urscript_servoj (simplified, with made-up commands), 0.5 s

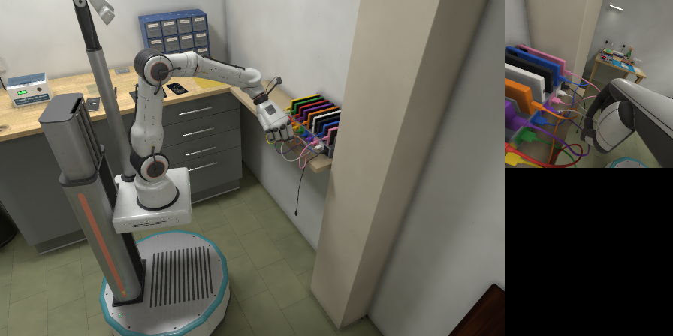R joints -26 8 109 -71 77 109, 618 85 948, 33 1 -94, 23 -97 7, 0, tips 25 56 154, 27 73 156, 9 64 89, -14 61 79, -31 60 72. Torso joints 392. Base. Camera 271 -1059 1728, 13 78 -61, 98 -18 -1
servoj([-0.4513, 0.1318, 1.9002, -1.2444, 1.3482, 1.9027])
rq_move(255)
set_thumb([0.025, 0.056, 0.154])
set_index([0.027, 0.073, 0.156])
set_middle([0.009, 0.064, 0.089])
set_ring([-0.014, 0.061, 0.079])
set_little([-0.031, 0.060, 0.072])
set_torso([0.392])
set_base([0.000, 0.000, 0.0000])

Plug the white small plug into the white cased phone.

servoj([-0.4378, 0.0290, 1.9563, -1.2411, 1.3775, 1.8450])
set_thumb([0.026, 0.067, 0.149])
set_index([0.029, 0.063, 0.151])
set_ring([-0.015, 0.061, 0.079])
set_little([-0.030, 0.059, 0.073])
